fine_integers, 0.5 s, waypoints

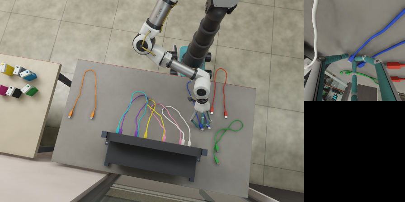R 602 -38 14, 56 19 -81, -36 93 -3, 17, tips 0 -29 200, 6 4 199, -7 4 199. Base. Camera 713 -331 1218, -20 -1 -98, -3 100 0
60239,-3776,1418,-4791,24714,1157,1730,0,-2907,19986,649,397,19934,-723,443,19929,0,0,0

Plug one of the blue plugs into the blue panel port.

60257,-3766,1374,-4764,24699,1160,0,0,37,19271,-838,-612,19231,540,-522,19302,5,-15,7
